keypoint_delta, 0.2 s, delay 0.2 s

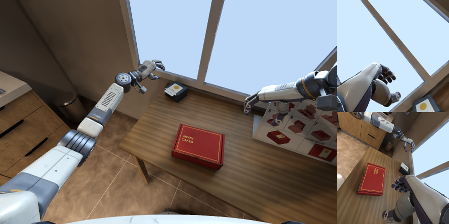R 312 369 290, 9 99 -8, -74 12 66, 69, tips 15 5 125, 21 89 125, 4 89 125, -13 89 122, -27 90 109. L -43 442 651, 53 64 55, -44 77 -46, 35, tips 15 -22 124, 21 -72 126, 4 -72 126, -12 -72 122, -28 -74 109. Base. Head 0 50. Camera 706, 0 77 64, 100 0 0

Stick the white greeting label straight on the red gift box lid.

R500541500496501502503500496t500500500i500500500m500500500r500500500l500502500 L500541500498504497502497501t500499500i500500500m500500500r500499500l500500500 B500500500
